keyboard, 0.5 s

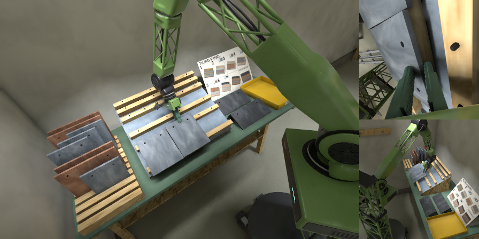R -94 615 683, 20 92 -34, -48 39 79, 19. Camera 712, -10 65 75, 99 15 0

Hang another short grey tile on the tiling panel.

> a1 f10 w1 x18
